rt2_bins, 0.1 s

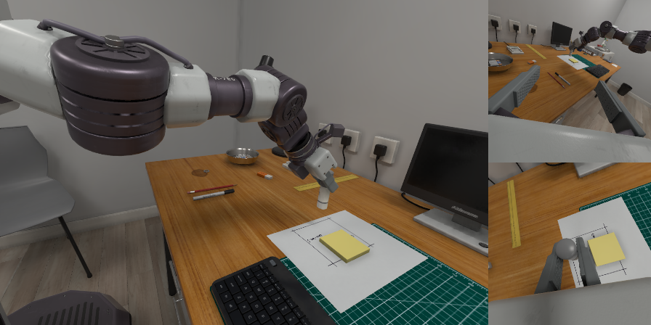R 768 -360 115, 68 -5 -73, -8 -100 0, 23. L 370 145 206, 65 -76 -7, -76 -65 5, 104. Camera 346 -697 348, 45 83 -34, 89 -46 4

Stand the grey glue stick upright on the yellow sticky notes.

0 128 114 124 127 127 126 221 128 128 128 128 128 128 0
